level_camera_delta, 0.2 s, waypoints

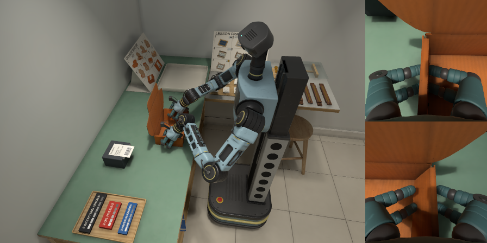R -107 994 1124, -62 77 15, 16 -7 99, 31, tips 19 -24 111, 19 23 111, -19 23 110, -19 -24 110. L -140 1009 902, -61 80 2, 12 7 99, 3, tips 19 9 106, 19 -10 107, -19 -10 108, -19 9 107. Base. Camera 1027, -2 68 73, 100 3 0

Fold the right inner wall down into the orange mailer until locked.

R499504503506500499495t500503497i500497497m500497497r500504497 L499507500500500502497t500492493i500516485m500516485r500486487 B500500500
